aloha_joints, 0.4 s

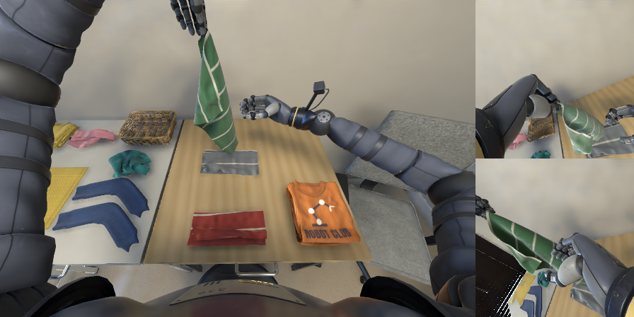R joints 61 49 -69 102 134 -16 23, 558 -25 1095, -19 98 -11, 98 19 0, 37, tips 15 21 124, 21 72 125, 4 73 125, -12 73 121, -28 75 109. L joints 102 24 -58 90 58 -101 62, 600 81 1292, 19 -12 -97, -98 -10 -18, 0, tips 14 -42 125, 17 -52 126, 3 -48 124, -13 -47 122, -27 -49 110. Torso joints 703. Base. Head 0 52. Camera 125 0 1407, 61 0 -79, 0 -100 0
[1.778, 0.416, -1.019, 1.570, 1.011, -1.763, 1.083, 0.00, 0.014, -0.042, 0.125, 0.017, -0.052, 0.126, 0.003, -0.048, 0.124, -0.013, -0.047, 0.122, -0.027, -0.049, 0.110, 1.065, 0.848, -1.209, 1.780, 2.346, -0.274, 0.400, 0.38, 0.015, 0.021, 0.124, 0.021, 0.072, 0.125, 0.004, 0.073, 0.125, -0.012, 0.073, 0.121, -0.028, 0.075, 0.109, 0.703, 0.000, 0.000, 0.000, 0.001, 0.909]

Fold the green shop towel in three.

[1.778, 0.416, -1.019, 1.570, 1.011, -1.763, 1.083, 0.00, 0.018, -0.064, 0.115, 0.019, -0.037, 0.120, 0.005, -0.044, 0.122, -0.013, -0.047, 0.122, -0.027, -0.049, 0.110, 1.065, 0.848, -1.209, 1.780, 2.346, -0.274, 0.400, 0.39, 0.015, 0.021, 0.124, 0.021, 0.072, 0.125, 0.004, 0.073, 0.125, -0.012, 0.073, 0.121, -0.028, 0.075, 0.109, 0.703, 0.000, 0.000, 0.000, -0.001, 0.908]
